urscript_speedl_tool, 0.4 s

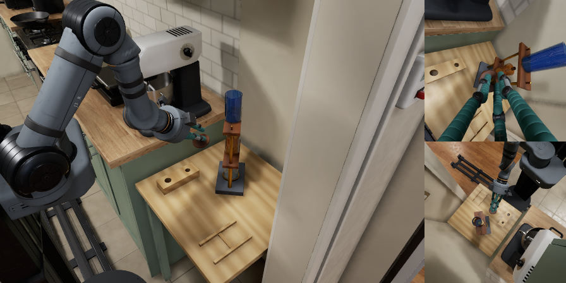R -49 602 796, 44 67 60, 32 -74 59, 21. Base. Camera 890, -1 62 78, 100 1 0

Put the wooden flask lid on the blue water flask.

speedl(in_tool([-0.051, 0.191, -0.092, 0.06, -0.12, 0.16]), a=5)
rq_move(230)
set_base([0.000, 0.000, 0.000])
